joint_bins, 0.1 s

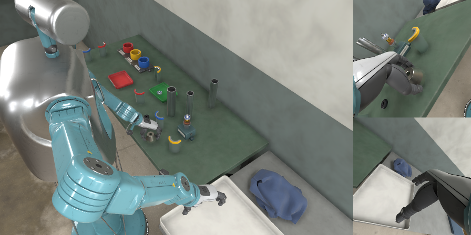R joints -1 117 -38 125 35 -17 78, 345 -450 1135, 0 0 -100, 100 0 0, 96, tips 15 -12 123, 21 106 124, 4 106 125. L joints 9 25 -61 103 -14 -66 64, 326 88 883, 0 0 -100, -100 9 0, 47, tips 15 -15 124, 24 -77 126, 6 -76 125. Torso joints 510. Base. Camera 102 -810 1974, 26 65 -72, 93 -35 2

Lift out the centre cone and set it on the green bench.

128 128 128 128 128 128 128 255 128 128 128 128 128 128 128 128 128 128 127 128 124 127 131 129 86 128 128 128 128 128 128 128 128 128 128 128 128 128
